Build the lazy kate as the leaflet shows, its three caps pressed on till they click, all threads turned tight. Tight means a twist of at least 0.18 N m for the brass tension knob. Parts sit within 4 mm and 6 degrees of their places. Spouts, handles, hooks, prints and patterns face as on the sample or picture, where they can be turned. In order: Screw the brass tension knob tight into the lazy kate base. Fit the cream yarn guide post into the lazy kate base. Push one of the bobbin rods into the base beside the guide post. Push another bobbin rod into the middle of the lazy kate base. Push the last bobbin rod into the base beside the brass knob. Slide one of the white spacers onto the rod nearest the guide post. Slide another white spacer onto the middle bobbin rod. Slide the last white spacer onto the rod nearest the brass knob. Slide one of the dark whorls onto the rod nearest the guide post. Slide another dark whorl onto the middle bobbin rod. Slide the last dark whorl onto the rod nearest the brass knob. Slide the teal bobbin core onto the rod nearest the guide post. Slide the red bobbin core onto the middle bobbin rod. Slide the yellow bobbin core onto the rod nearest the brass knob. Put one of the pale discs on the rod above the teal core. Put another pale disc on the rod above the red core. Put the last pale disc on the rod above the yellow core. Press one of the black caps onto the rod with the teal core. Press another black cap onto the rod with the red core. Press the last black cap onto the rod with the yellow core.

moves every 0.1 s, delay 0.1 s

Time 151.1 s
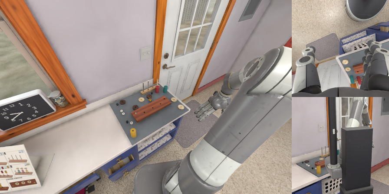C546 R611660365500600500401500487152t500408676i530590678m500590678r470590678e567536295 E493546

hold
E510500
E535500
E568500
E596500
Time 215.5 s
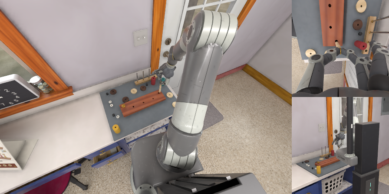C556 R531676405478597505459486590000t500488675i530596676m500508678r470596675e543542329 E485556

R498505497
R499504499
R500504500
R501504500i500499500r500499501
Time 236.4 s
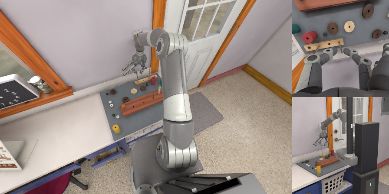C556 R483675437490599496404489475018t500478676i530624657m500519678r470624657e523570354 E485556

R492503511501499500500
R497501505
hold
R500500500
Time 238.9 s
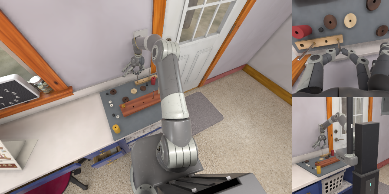C556 R480684441490599497404489474001t500487675i530616664m500511677r470616664e521577358 E485556

Ri500492506r500492506
Ri500492505r500492505
Ri500492505r500492505
R500498500i500492505r500492505
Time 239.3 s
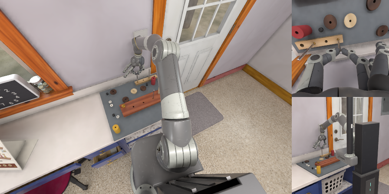C556 R480684441490599497404489474001t500487675i530607670m500511677r470607670e521577358 E485556

R500489500i500492505r500492505
R500477500
R501463497
R502456491
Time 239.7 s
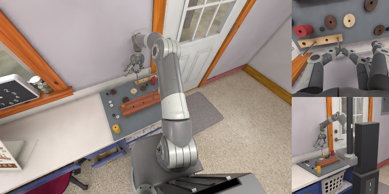C556 R481672440490599498404489474001t500487675i530600675m500511677r470599675e522572355 E485556

R506471475
R510492459
R513502451
R513503448
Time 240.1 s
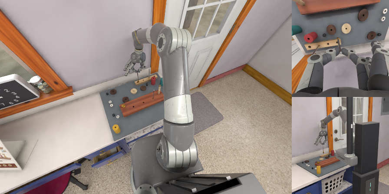C556 R484667425490599498404489474001t500487675i530599675m500511677r470599675e527556344 E485556

R513504447
R513504446
R513505447
R513505448
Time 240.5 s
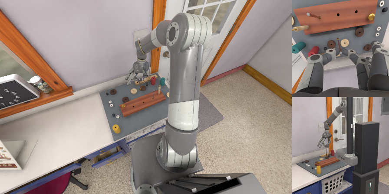C556 R490669401490599498404489474001t500487675i530599675m500511677r470599675e531542330 E485556

R511504453
R509503460
R507502471
R505501481
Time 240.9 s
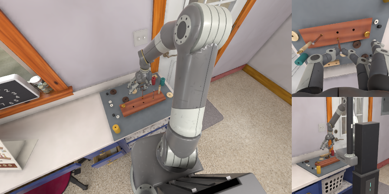C556 R494671384490599498404489475001t500487675i530599675m500511677r470599675e533535320 E485556

R503501491
hold
hold
hold
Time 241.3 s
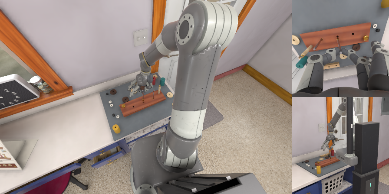C556 R495671381490599497404489474001t500487675i530599675m500511677r470599675e533534318 E485556

hold
R500503498
R501506497
R501507497
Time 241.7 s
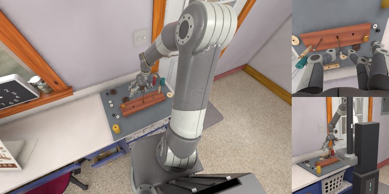C556 R495673380490599497404489474001t500487675i530599675m500511677r470599675e533535319 E485556

R501506498501500500500
R501505498
R501504499
R500504500
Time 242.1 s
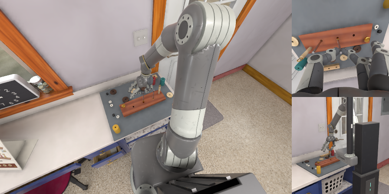C556 R496676380490599498404490474001t500487675i530599675m500511677r470599675e533535320 E485556

R500504501
R500504500
R500503500
R500502500
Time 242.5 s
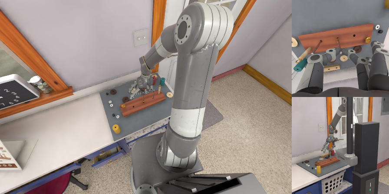C556 R495677380490599498404490474001t500487674i530599675m500511677r470599675e533536321 E485556

hold
hold
R500504500
R500506500
R500507500
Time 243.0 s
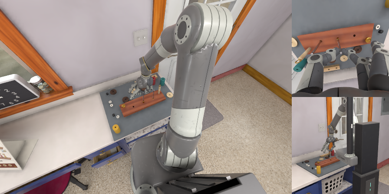C556 R495678380490599498404489474001t500487674i530599675m500511677r470599675e533536322 E485556

R501507499
R501506499
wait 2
R500503499t500513495m500478490
R500500499t500500501m500499500
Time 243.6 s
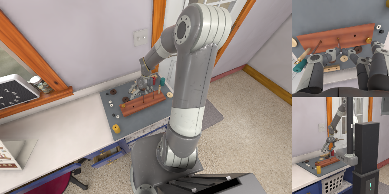C556 R495678380490599498404489474001t500487674i530599675m500511677r470599675e533537322 E485556

Rt500498500m500501500
Rt500498500m500502500
Rt500498499m500501499
R500500500
R500492500
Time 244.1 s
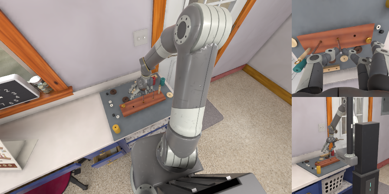C556 R495678380490599498404490474007t500484675i530599675m500514677r470599675e533536322 E485556

R500484500
R500483500499500500500
R499487501t500501500
R499494501t500499501i500511493m500502501r500511493
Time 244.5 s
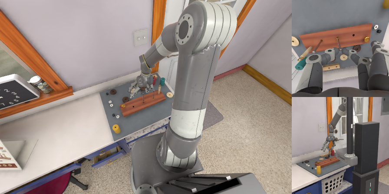C556 R495672380490599497404489474007t500484674i530599675m500514677r470599675e533534318 E485556

Rt500498501i500514491r500518488
Rt500497501i500515490m500503501r500519487
Rt500503501i500518486m500496501r500518487
R500500500t500503501
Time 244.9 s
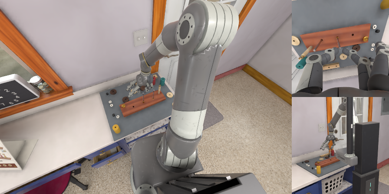C556 R495671380490599497404489474010t500482675i530613666m500516678r470616664e533534318 E485556

Rm500495500
Rt500505500i500504497m500494499
Rt500505500m500494500
Rt500505500
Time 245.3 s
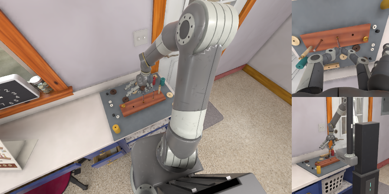C556 R495671380490599497404489474001t500486676i530625656m500510678r470624657e533534318 E485556

R500501500t500503499i500499501m500495498r500499500
R500504500t500513494i500496503m500481490r500496503
R500507500t500509496i500491508m500487494r500493506
R500509500t500504499m500495499r500492506
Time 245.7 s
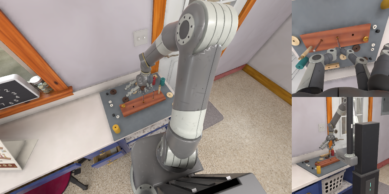C556 R495673380490599497404489474000t500490675i530621660m500506677r470621660e533535319 E485556

R501510499t500504499i500492506m500493498r500492506
R501513498i500498502r500492506
R501515498i500502498r500498502
R501515499i500507495r500501500
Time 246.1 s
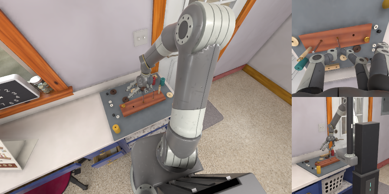C556 R495675380490599497404489475000t500490675i530612667m500507678r470613666e533536321 E485556

R501514499
R500513499i500506495r500503498
R500513499
R500513499
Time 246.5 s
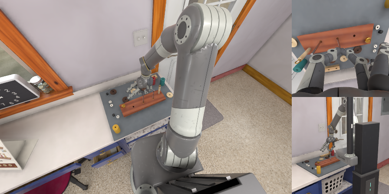C556 R495678380489599498404489474000t500491675i530619662m500507677r470616665e533537323 E485556

Rt500504499i500499501r500502498
R501513498
hold
R501508498i500501499
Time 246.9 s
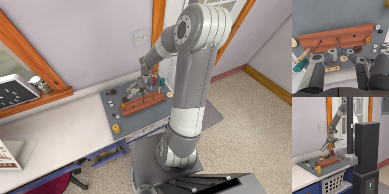C556 R495678381489599498404489474000t500491675i530619662m500507677r470617663e533537323 E485556

R500498498
R500483499
R500465501r500499501
R503463513t500502499i500505496m500497498r500503498
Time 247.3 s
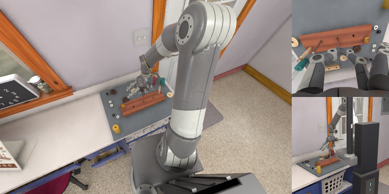C556 R495670380490599497404489474000t500490676i530618663m500508678r470618663e534533316 E485556

R506480532t500499500m500500499r500505496
R508497548t500491500m500508500r500505495
R510505552t500489500i500504496m500511500r500504496
R510506549
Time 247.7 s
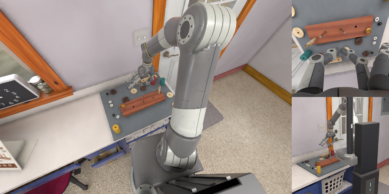C556 R499665397490599496404489474006t500484676i530621660m500514678r470622659e535539325 E485556

R509506549i500504497m500506500
R508507551i500505496
R509507551
R510506550i500501498
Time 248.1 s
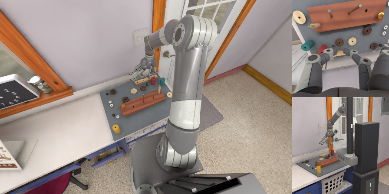C556 R503668420490599496404489474017t500479676i530625657m500519678r470624657e536551340 E485556

R509505549
R509506549i500502498
R509507549i500505496
R508507545i500505496
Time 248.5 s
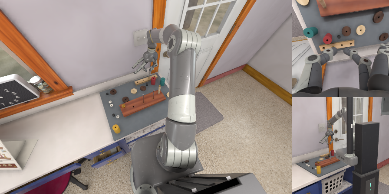C556 R507670441490599496404489475018t500478676i530622660m500520678r470624657e535568354 E485556

R506508537
R505510526
R502511513
R501509505
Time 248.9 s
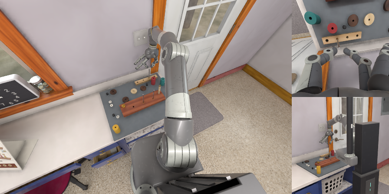C556 R509675453490599496404489475018t500478676i530624658m500520678r470624657e532583361 E485556

hold
hold
hold
hold
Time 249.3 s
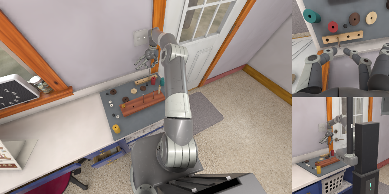C556 R509676454490599497404489474018t500478676i530624658m500520678r470624657e532583361 E485556

hold
R499509501
R498518501
R498519501
R500514501
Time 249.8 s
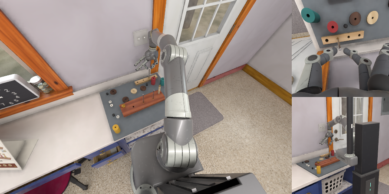C556 R508681454490599497404489474018t500478676i530624658m500520678r470624657e532586362 E485556

R501507500
hold
hold
Rt500505500i500501499m500495500
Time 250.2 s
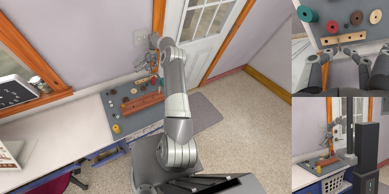C556 R508684454490599497404489474018t500478676i530624658m500520678r470624657e532587363 E485556

Rm500494500
Rt500505500
Rt500505500m500494500
Rt500505500m500494500
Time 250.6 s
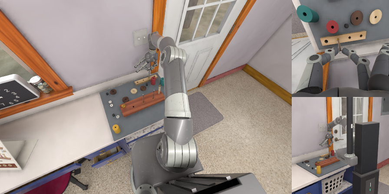C556 R508683454490599497404489474007t500483676i530623659m500514678r470624657e532587363 E485556

Rt500505500m500494500
Rt500505498i500501499m500491496r500500501
Rt500516492i500498501m500475486r500496504
Rt500525486i500495504m500461475r500493506
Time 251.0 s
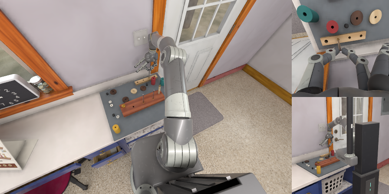C556 R508684454490599497404489474002t500486676i530620661m500511678r470623659e532587362 E485556

Rt500527484i500492506m500459473r500493506
Rt500528485i500493505r500492506
Ri500495503m500459473r500492506
Ri500499501r500492506
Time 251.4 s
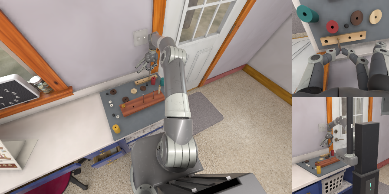C556 R508684454490599497404489474001t500487675i530607671m500511678r470614665e532587363 E485556

Rt500526486r500492505
Ri500503498r500492505
R500498500r500492505
R500490500r500492504
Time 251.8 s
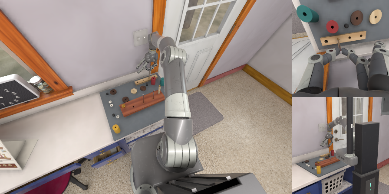C556 R508683454490599497404489474001t500487675i530607671m500511678r470605671e532587362 E485556

R500479500
R499465499
R498457496r500495502
R493469482
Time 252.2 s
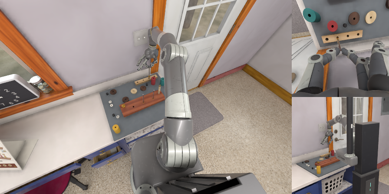C556 R508670453490599498404489474001t500487675i530606672m500511678r470598674e532580360 E485556

R487488467
R483498459
R481500455
R480502453
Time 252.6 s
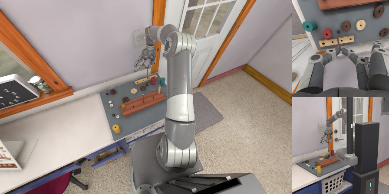C556 R501667437490599498404490474001t500487675i530606672m500511678r470595676e533562350 E485556

R480502452
R480503452
R480503452
R481503453
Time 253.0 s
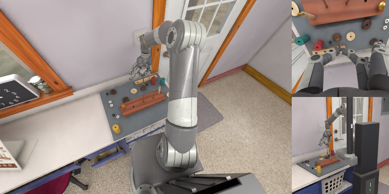C556 R491669413490599498404490475001t500487675i530606672m500511678r470595676e531549338 E485556

R480502453
R480502453
R481503452
R481503453
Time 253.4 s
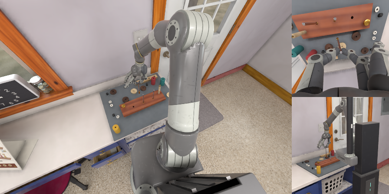C556 R484670394490599498404490475001t500487675i530606672m500511678r470595676e529540328 E485556

R480502453
R482502458
R486502465
R489502474
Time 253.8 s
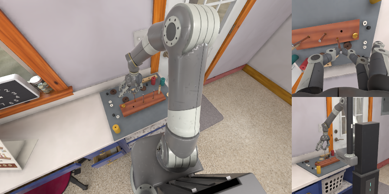C556 R475671374490599498404490475001t500487675i530606672m500511678r470595676e525535319 E485556

R493501483
R496500490
hold
hold
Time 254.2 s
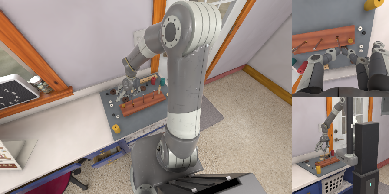C556 R474671371490599497404489474001t500487675i530606672m500511678r470595676e524534317 E485556

hold
hold
R500500500
R501503499
R502506497500500501500
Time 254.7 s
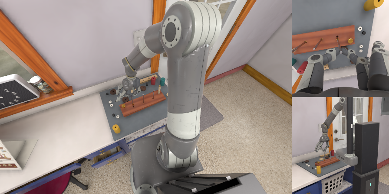C556 R474671371490599497404489474001t500487675i530606672m500511678r470595676e524534317 E485556

R502507497
R501506498
R500505499
R500504499501500500500
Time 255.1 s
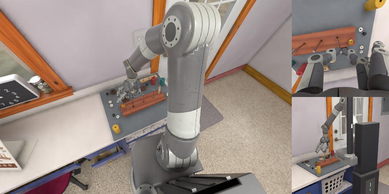C556 R474675370489599497404488474001t500487675i530606672m500511678r470595676e525535318 E485556

R501504499
R500504500
R500504501
R500504501
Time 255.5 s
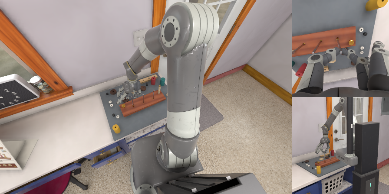C556 R474676370489599498404489474001t500487675i530606672m500511678r470595676e524535319 E485556

hold
hold
hold
R500504499
R500506499
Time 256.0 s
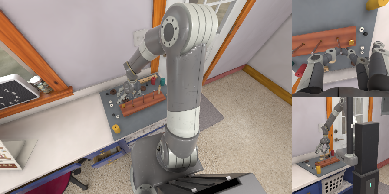C556 R474677370489599498404489474000t500487675i530606672m500511678r470595676e524535320 E485556

R500507500
R501508500
hold
hold
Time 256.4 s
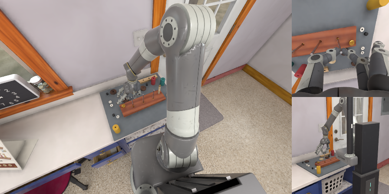C556 R474678370489599498404489474000t500487675i530606672m500511678r470595676e524536321 E485556

hold
R500503499t500513494i500501499m500477489
R500501499t500500501i500501500m500499500
Rt500498500m500501500
R500501500t500497500i500502499m500502500
Rt500497499m500502499
